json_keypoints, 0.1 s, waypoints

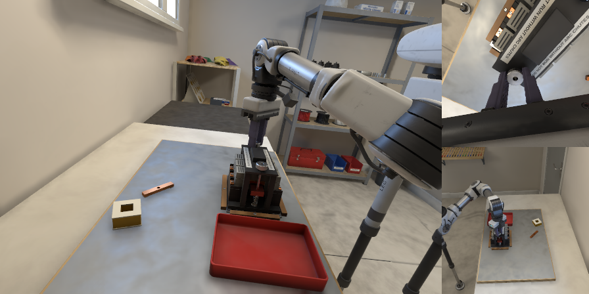R 614 -47 152, 0 0 -100, 64 77 1, 23. Base. Camera 706 539 364, 0 -93 -38, -99 -5 10
{"arm": {"points": [613.7, -47.8, 272.3, 600.1, -63.9, 152.2, 627.9, -30.6, 152.4]}, "base": [0.0, 0.0, 0.000]}

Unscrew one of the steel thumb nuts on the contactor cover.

{"arm": {"points": [613.7, -47.7, 272.1, 613.0, -63.0, 152.0, 614.3, -31.3, 152.1]}, "base": [0.0, 0.3, 0.001]}
